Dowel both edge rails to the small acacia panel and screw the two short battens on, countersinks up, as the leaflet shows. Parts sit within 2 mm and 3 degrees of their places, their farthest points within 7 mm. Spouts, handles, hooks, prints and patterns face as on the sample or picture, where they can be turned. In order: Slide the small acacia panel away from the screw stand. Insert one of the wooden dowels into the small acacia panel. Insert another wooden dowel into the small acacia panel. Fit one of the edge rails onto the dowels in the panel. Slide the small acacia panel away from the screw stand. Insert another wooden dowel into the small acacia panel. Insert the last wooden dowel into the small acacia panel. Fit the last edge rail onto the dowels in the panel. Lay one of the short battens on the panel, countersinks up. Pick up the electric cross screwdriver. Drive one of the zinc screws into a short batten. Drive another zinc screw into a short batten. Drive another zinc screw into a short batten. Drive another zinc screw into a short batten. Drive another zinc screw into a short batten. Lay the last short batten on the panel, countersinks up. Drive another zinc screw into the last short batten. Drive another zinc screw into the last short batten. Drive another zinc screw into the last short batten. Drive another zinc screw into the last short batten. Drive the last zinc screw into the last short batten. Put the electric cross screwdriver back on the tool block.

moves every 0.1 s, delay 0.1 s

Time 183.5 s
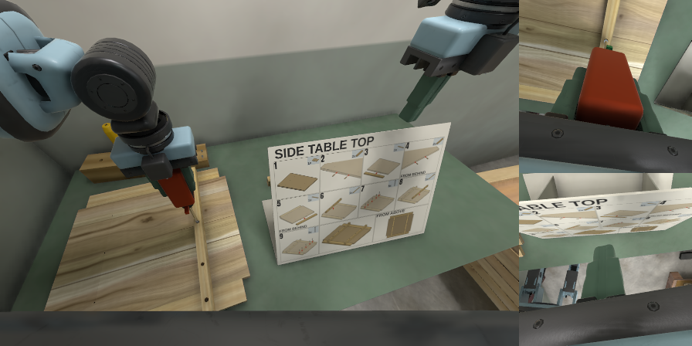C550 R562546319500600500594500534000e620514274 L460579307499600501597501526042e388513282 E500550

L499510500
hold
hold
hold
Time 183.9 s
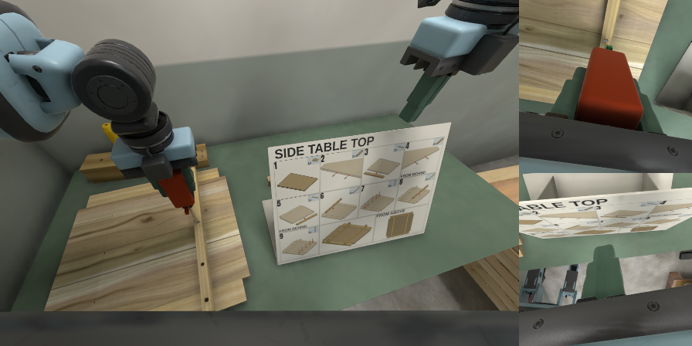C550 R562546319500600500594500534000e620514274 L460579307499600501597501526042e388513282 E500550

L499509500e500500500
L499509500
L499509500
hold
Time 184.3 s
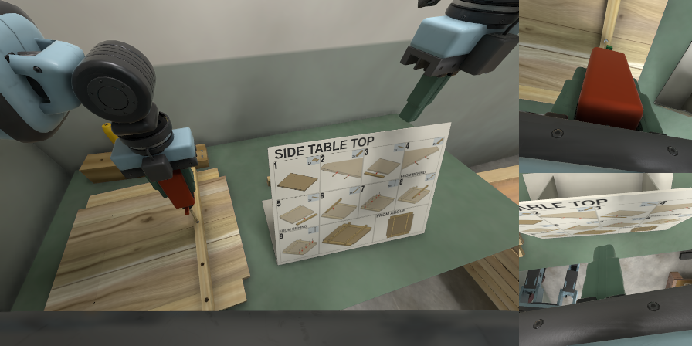C550 R562546319500600500594500534000e620514274 L460580307499600501597500526042e388512282 E500550

L499509500
L499509500
L499509500
L499510500
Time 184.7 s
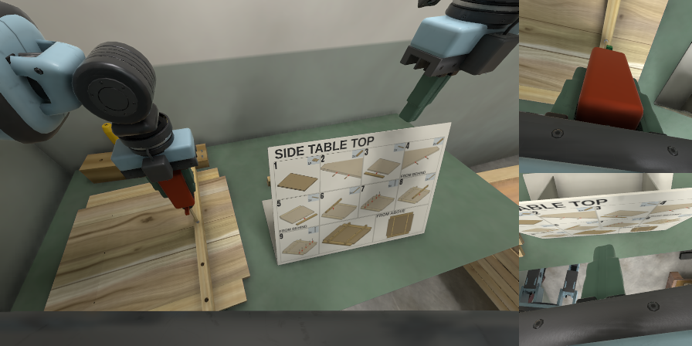C550 R562546319500600500594500534000e620514274 L460580307499600501597500526042e388512282 E500550

hold
L499510500
L499511500
hold
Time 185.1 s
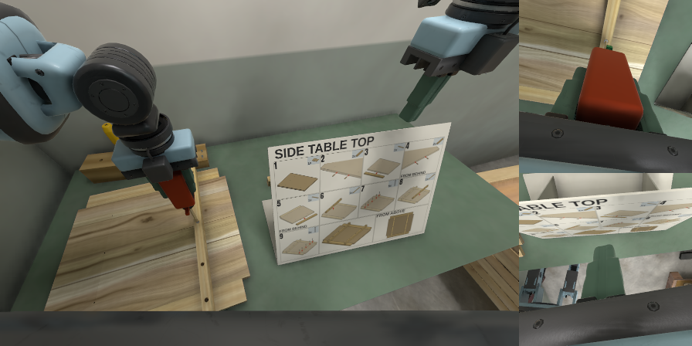C550 R562546319500600500594500534000e620514274 L460580307499600501596500526042e388513282 E500550

hold
hold
hold
hold
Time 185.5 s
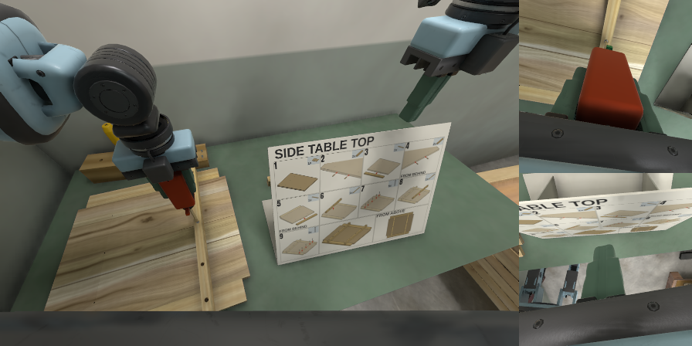C550 R562546319500600500594500534000e620514274 L460580307499600501596500527042e388513282 E500550

L499501500
L499491502
L495482508
L489477517
L481484528502500500500
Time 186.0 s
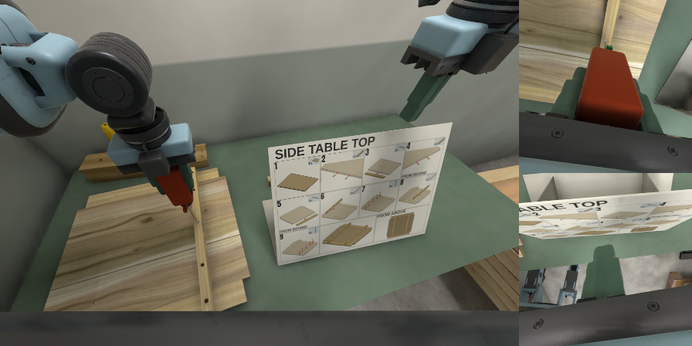C550 R562546319500600500594500534000e620514273 L459577308499600500597500525042e388512281 E500550

L475493539503500501500e495503497
L472498543e497503499
L471497544502500501500e499504501
L472497543503500501500e500504502
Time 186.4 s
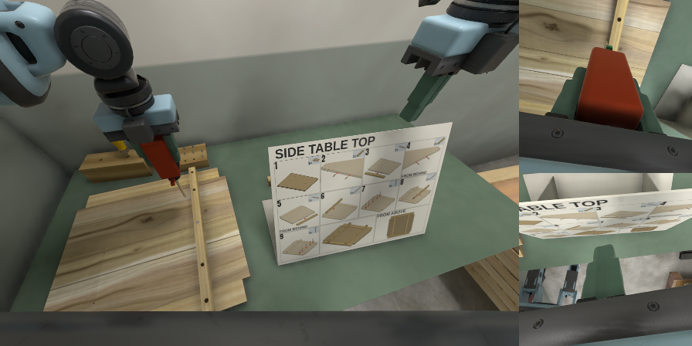C550 R562546319500600500594500534000e620514274 L449573324499600502597501525042e386513279 E500550

L472498543503500501500
L472497544503500501500
L472498544503500500500
L472498543503500501500
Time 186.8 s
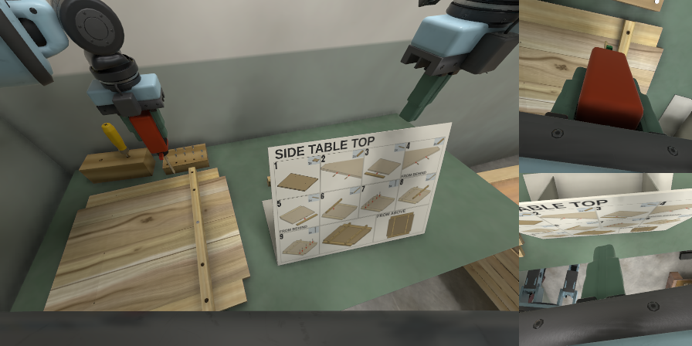C550 R562546319500600500594500534000e620514274 L437572343498600506597501525042e387515282 E500550

L472497543503500501500e515502512
L473496544503500501500
L474498542503500501500
L481508531
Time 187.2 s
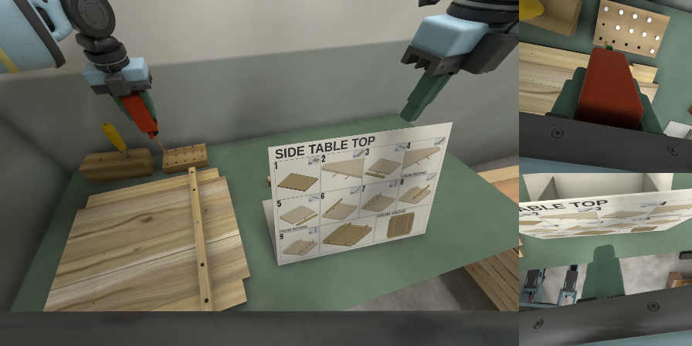C550 R562546319500600500594500534000e620514274 L424571362497600509597501525042e393518287 E500550

L488515520502500500500
L495511509
L499503502
hold
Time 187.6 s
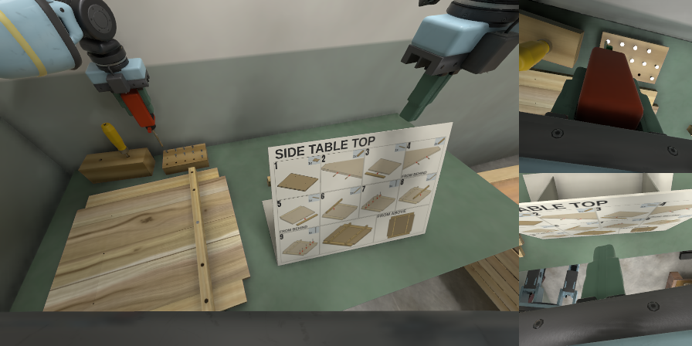C550 R562546319500600500594500534000e620514273 L418575372497599511597500525042e398522291 E500550

L501499500
hold
L501500500
L503506499
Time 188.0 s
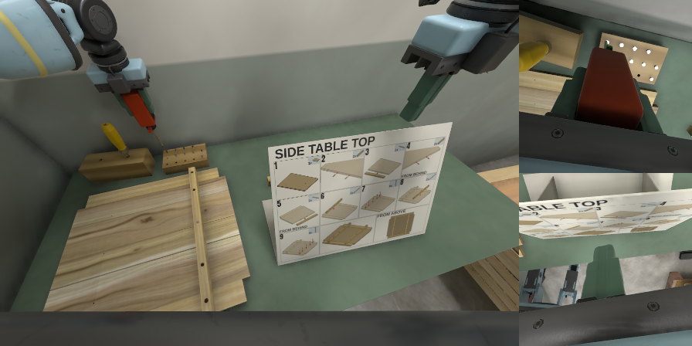C550 R562546319500600500594500534000e620514274 L418575372497599512597500525042e398522291 E500550

L504511499
L503511499
L501508500
L500506500
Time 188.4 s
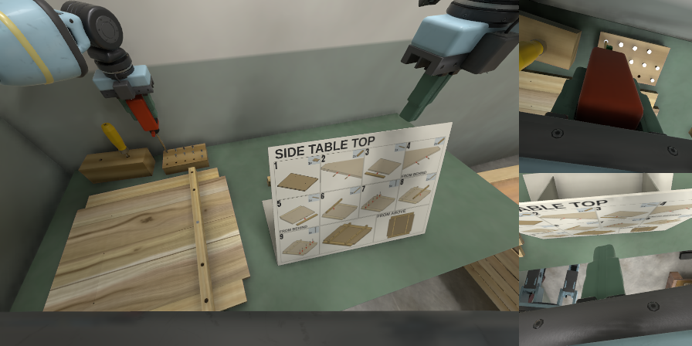C550 R562546319500600500594500534000e620514274 L420579372497599512597500525042e398524292 E500550

L500507499
hold
L499505500
L499492500
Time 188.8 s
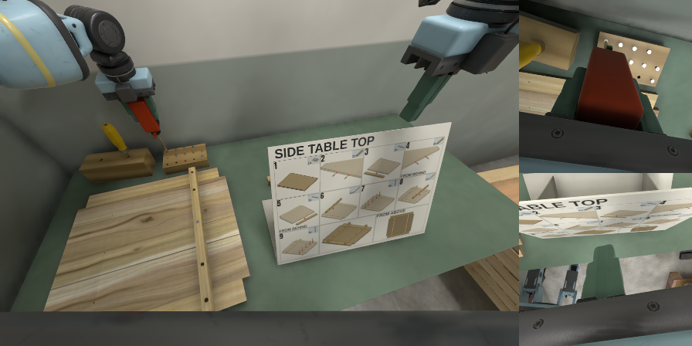C550 R562546319500600500594500534000e620514274 L420580372496599513597500525042e397525292 E500550

L499479500e505487499
L500468500
L501469499
L501481500
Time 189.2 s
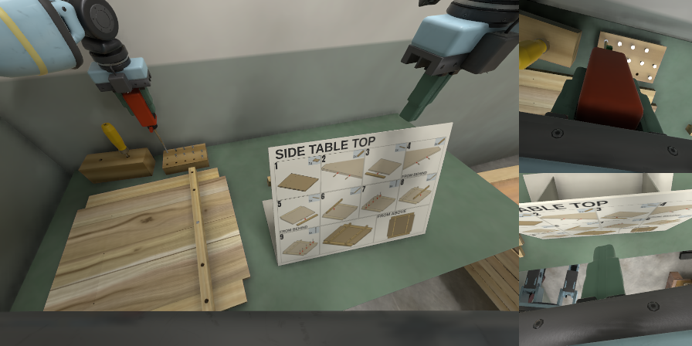C550 R562546319500600500594500534000e620514273 L420573372497599512597500525042e399521291 E500550

hold
hold
hold
L498512500
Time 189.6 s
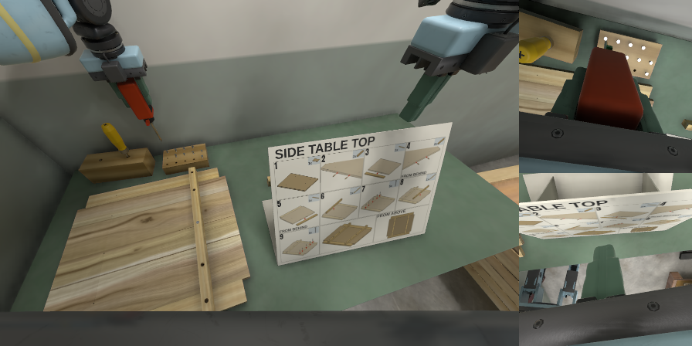C550 R562546319500600500594500534000e620514274 L420569372497599512597500525042e400519291 E500550

L496524501
L496520501
hold
hold
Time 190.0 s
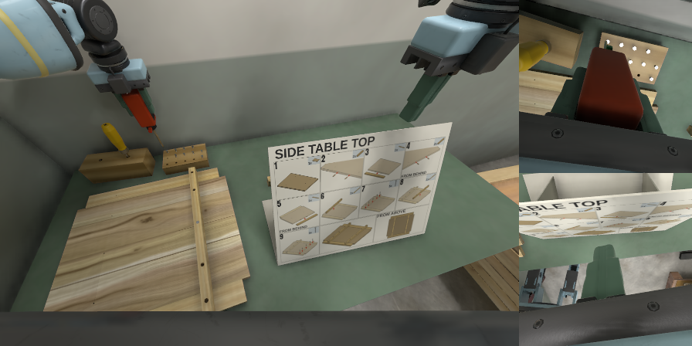C550 R562546319500600500594500534000e620514273 L418576372497599512597500525042e398523291 E500550

hold
hold
hold
L502505500
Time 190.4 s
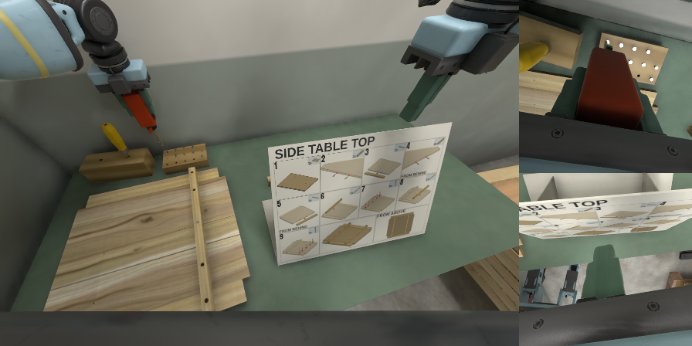C550 R562546319500600500594500534000e620514274 L418576372497599512597500525042e398523291 E500550

L504510499
L504511499
L501507500
L500506500
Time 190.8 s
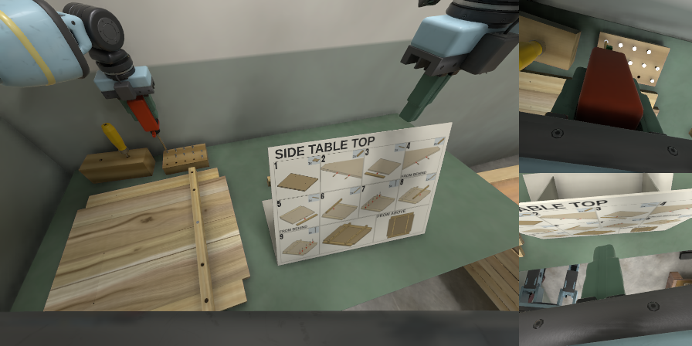C550 R562546319500600500594500534000e620514274 L420580372497599512597500525042e398524292 E500550

L500507499
L500506500
hold
hold
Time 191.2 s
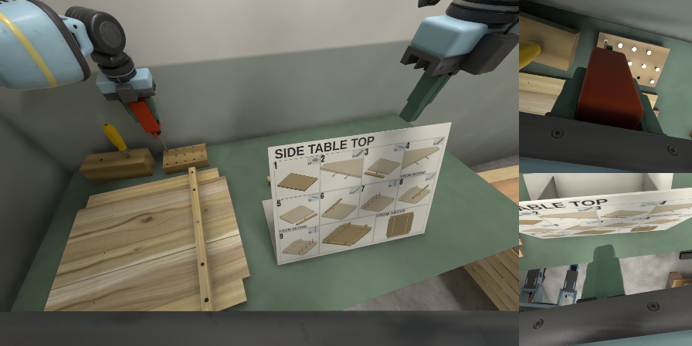C550 R562546319500600500594500534000e620514274 L420580372497599512597500525042e397525292 E500550

hold
hold
hold
L499494500
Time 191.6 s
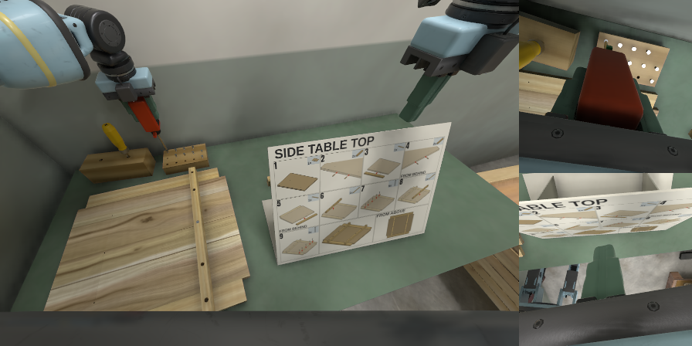C550 R562546319500600500594500534000e620514274 L420580372496599512597500525042e398525292 E500550

L499479500e502489497
L500468501e505485498
L501469499e505486498
L501481499e503492499
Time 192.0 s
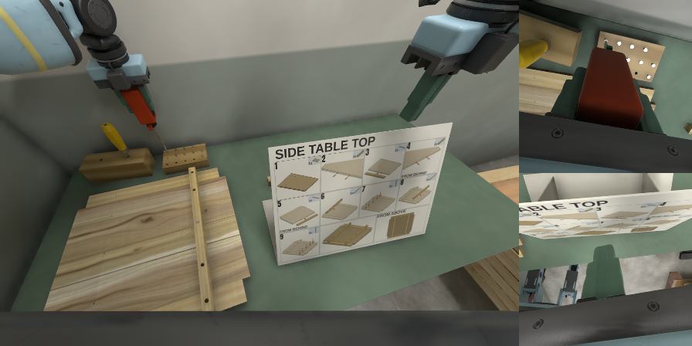C550 R562546319500600500594500534000e620514274 L420572372497599512597500525042e399522292 E500550

Le501498500
hold
hold
L512496485499500499500
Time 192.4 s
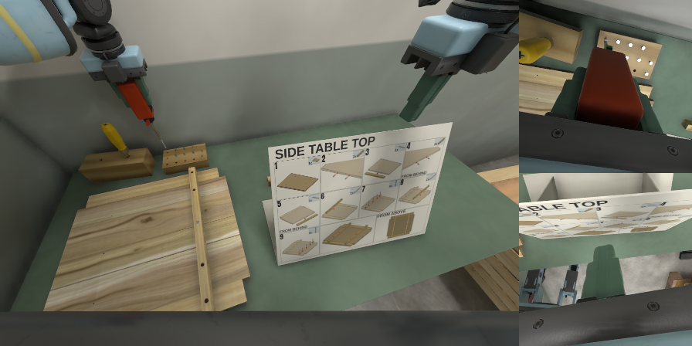C550 R562546319500600500594500534000e620514273 L420569372497599512597500525042e400520291 E500550

L525494471498500499500
L531491463497500499500e486487487
L534492459496500499500e489487488
L535492458496500499500e492488490
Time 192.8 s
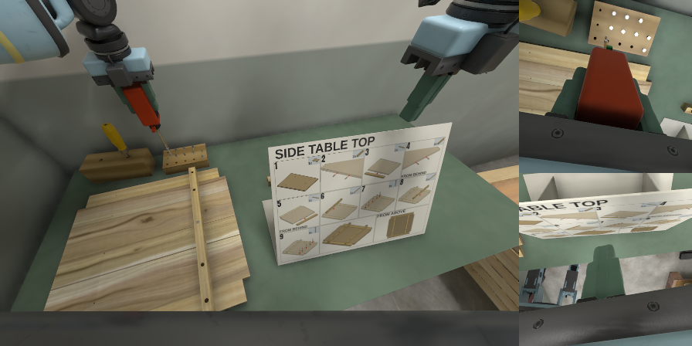C550 R562546319500600500594500534000e620514274 L430566360498600509597500525042e395517288 E500550

L535492459496500499500e495490492
L535491459496499498500e497491494
L533494460496499498500e500491496
L525503470497500499500
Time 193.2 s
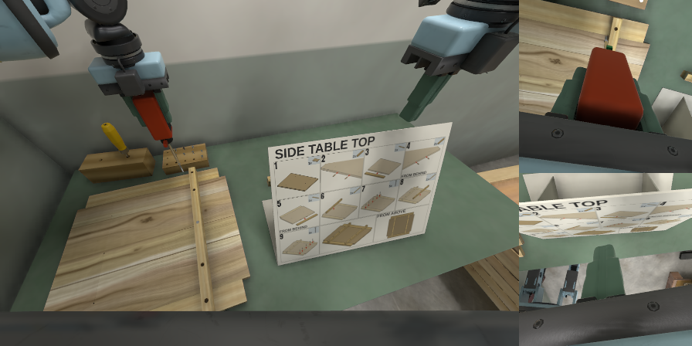C550 R562546319500600500594500534000e620514274 L445563341500600503597499526042e392512284 E500550

L517513480
L509511491498500499500
hold
L500499499500500500500
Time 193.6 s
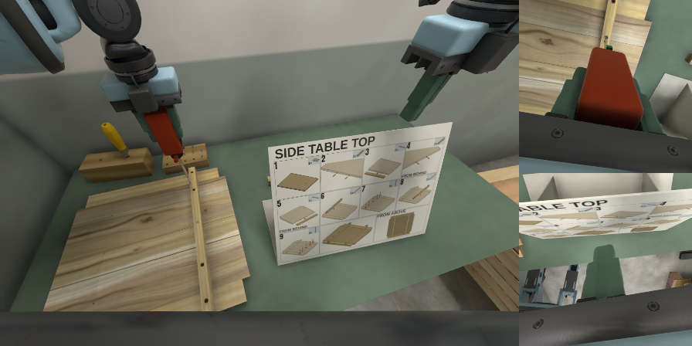C550 R562546319500600500594500534000e620514274 L451567334501600500597499526042e392512283 E500550

hold
hold
L502504500
L504509499499500501500
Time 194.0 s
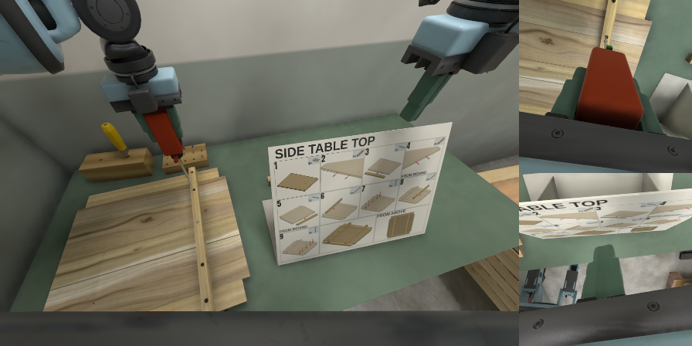C550 R562546319500600500594500534000e620514274 L451567334501600501597499526042e392512283 E500550

L503512499
L501513500
L500515500
L499515500
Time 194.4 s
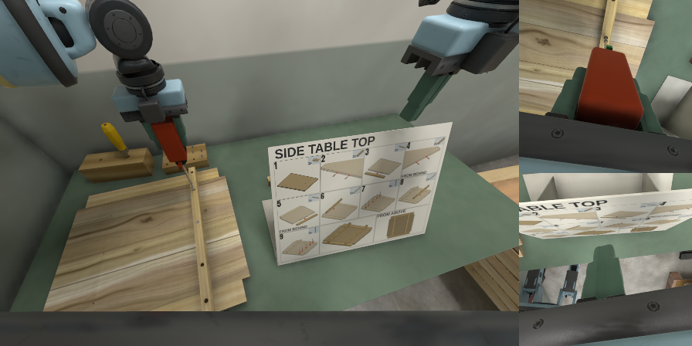C550 R562546319500600500594500534000e620514274 L452573334500600500597500526042e392514285 E500550

L499513500
L500510499e500502501
L501508499e500500500
L501508500
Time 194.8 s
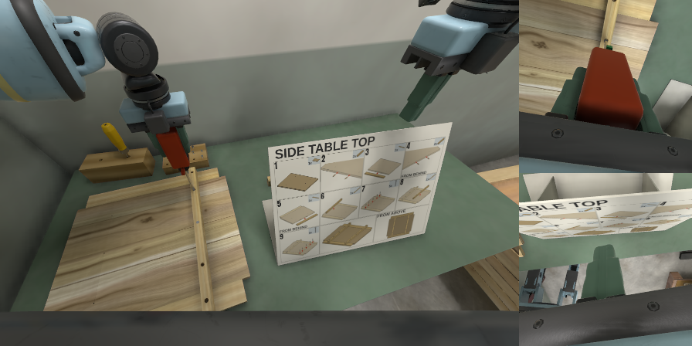C550 R562546319500600500594500534000e620514274 L452578334500600500597500526042e392516286 E500550

L500509500
hold
hold
L499510500
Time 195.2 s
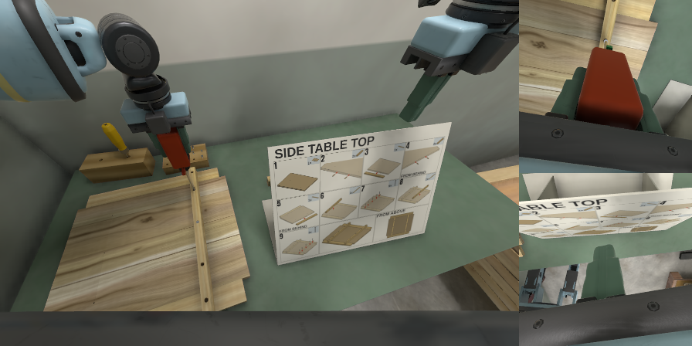C550 R562546319500600500594500534000e620514274 L452578334500600500596500526042e392516286 E500550

hold
L499510500500501500500
hold
L499510500
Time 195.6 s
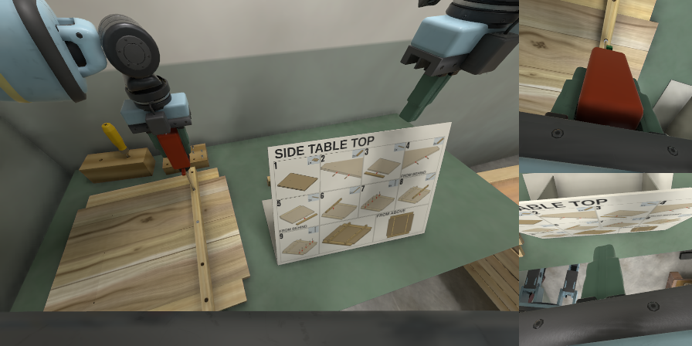C550 R562546319500600500594500534000e620514274 L452578334500600500597500526042e392516286 E500550

L499510501
L499510501
L499510501
L500510500
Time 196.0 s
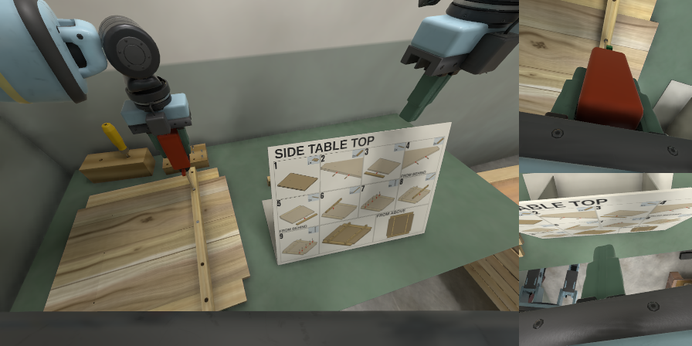C550 R562546319500600500594500534000e620514274 L452579334500600500597500526042e392516286 E500550

L500511500
hold
L499511501
hold
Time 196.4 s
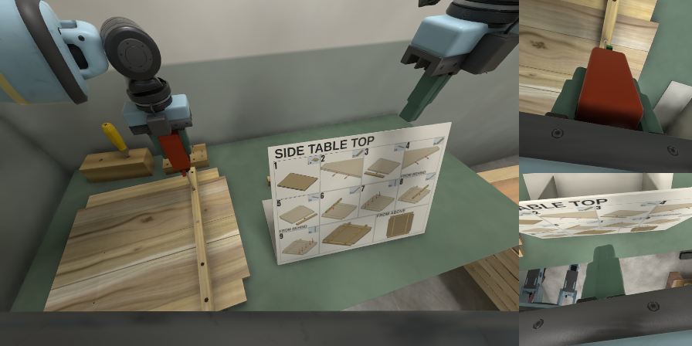C550 R562546319500600500594500534000e620514274 L452579334499600500597501526042e392516286 E500550

hold
L499511501
hold
L499511501
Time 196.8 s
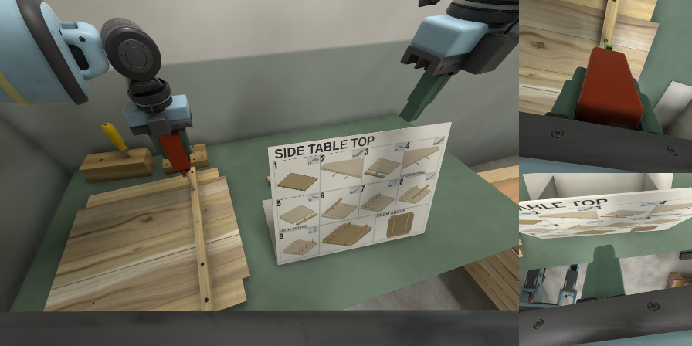C550 R562546319500600500594500534000e620514274 L452579334499600500596501526042e392517286 E500550

hold
L499511500
L499511500
L499511501
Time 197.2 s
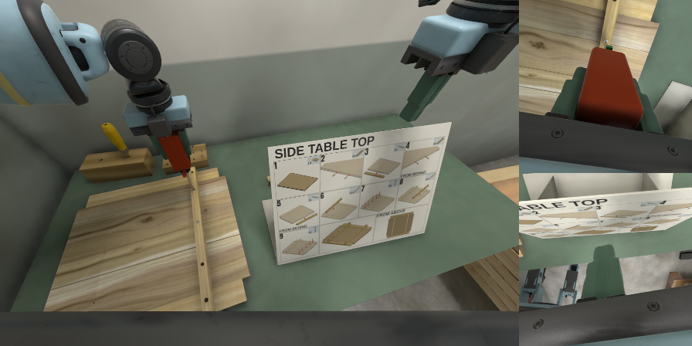C550 R562546319500600500594500534000e620514274 L452580334499600500596500526042e392517286 E500550

L499511501
hold
hold
hold
